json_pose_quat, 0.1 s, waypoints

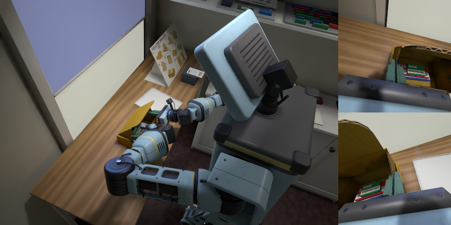R 496 -111 99, 94 8 -34, 7 -100 -4, 2. L 470 77 113, 81 10 -57, 12 -99 1, 2. Base. Camera 75 561 987, 28 -61 -74, -86 -50 8
{"right": {"position": [0.496, -0.111, 0.099], "rotation": [0.038, -0.819, -0.017, -0.572], "gripper": 0.002}, "left": {"position": [0.470, 0.077, 0.113], "rotation": [0.025, -0.885, -0.057, -0.462], "gripper": 0.002}, "base": [0.000, 0.000, 0.000]}

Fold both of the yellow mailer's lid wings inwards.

{"right": {"position": [0.496, -0.111, 0.098], "rotation": [0.034, -0.824, -0.018, -0.565], "gripper": 0.000}, "left": {"position": [0.468, 0.076, 0.110], "rotation": [0.019, -0.892, -0.057, -0.448], "gripper": 0.000}}
